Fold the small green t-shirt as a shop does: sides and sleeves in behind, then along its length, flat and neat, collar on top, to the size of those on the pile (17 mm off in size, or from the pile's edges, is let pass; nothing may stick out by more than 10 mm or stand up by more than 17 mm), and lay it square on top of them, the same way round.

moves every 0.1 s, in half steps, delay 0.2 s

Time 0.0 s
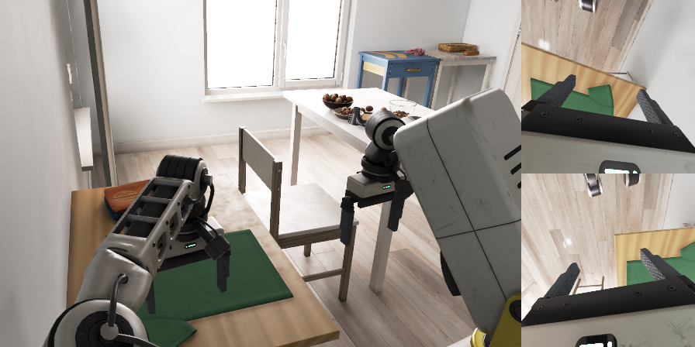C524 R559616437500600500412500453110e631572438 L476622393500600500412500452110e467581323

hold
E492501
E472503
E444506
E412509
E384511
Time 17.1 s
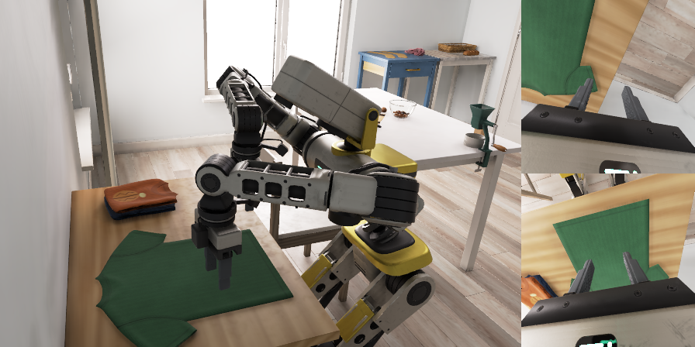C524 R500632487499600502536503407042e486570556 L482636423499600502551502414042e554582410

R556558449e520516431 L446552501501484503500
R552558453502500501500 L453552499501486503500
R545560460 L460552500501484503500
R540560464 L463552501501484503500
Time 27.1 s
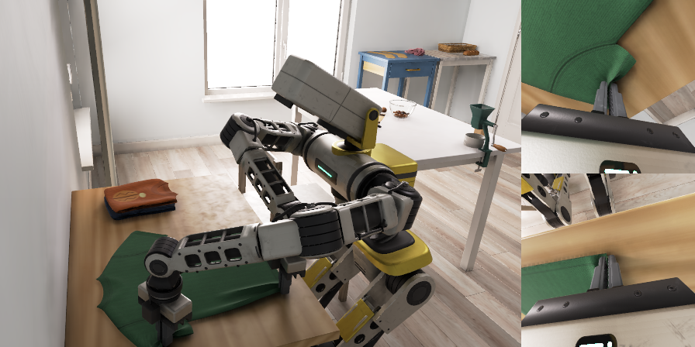C524 R522678470498600506535507407004e491594524 L457678426494600504578507438006e530603418

R499490502 L499476504498502499500
R502490501498500499500 L499474504
R499490502496500499500 L498472506499504497500
R499490504496500499500 L497470507497506497500
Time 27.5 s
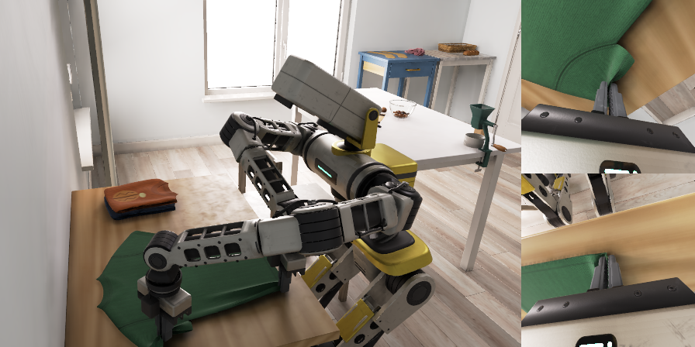C524 R521676470498600506535506407004e490593525 L457673427495600503578506437005e530601419

R499488504496500499500 L496470511497506497500
R499488504494500498500 L494470515494508498500
R498488506493500497500 L494470517493510497500
R497488507493500497500 L492470521493512495500
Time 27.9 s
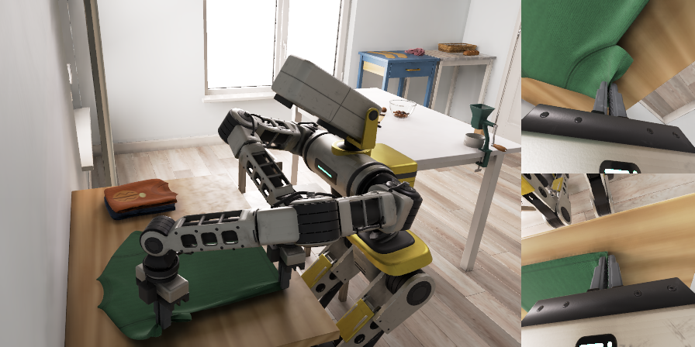C524 R521674471499600502535503406004e489592528 L456667429497600501575503434005e528598421

R496490509491500496500 L491470524493514495500
R496490511489500496500 L490472526491514495500
R496490511487500495500 L488472532489516496500
R496490511487500495500 L486474536487520495500
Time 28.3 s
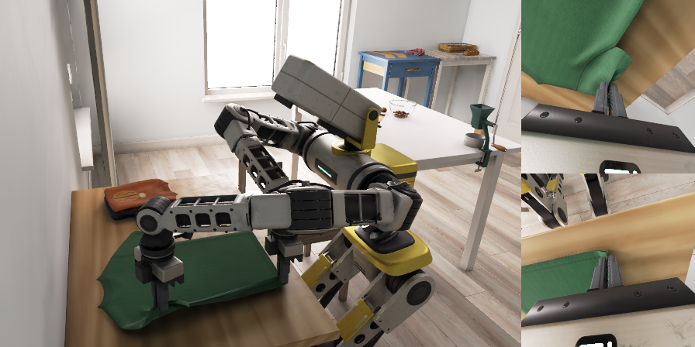C524 R520671473502600495535495406004e485590533 L454660434500600495568496426005e525595427

R495490513487500495500 L486476537485522494500
R494492515485500494500 L484480541485524494500
R494494517485500494500 L483482545484526496500
R494494517483500494500 L483486545484526496500
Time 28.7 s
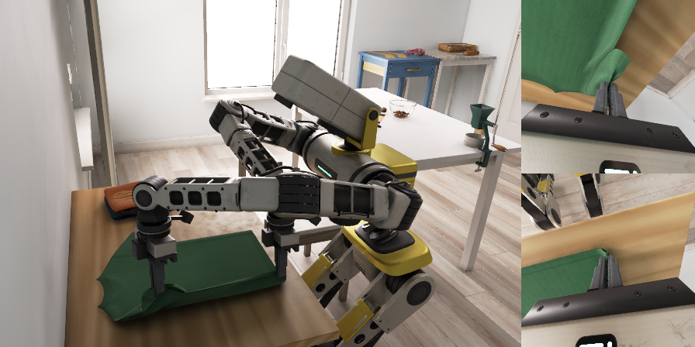C524 R519669476505599484534484408004e481588542 L451655443503599484554485417005e520593436

R494494517483500494500 L482490547484528496500
R494496517484498492500 L481494549484528498500
R494498517484498492500 L481498549483528500500
R493500519483500494500 L482500547483528500500e487494551
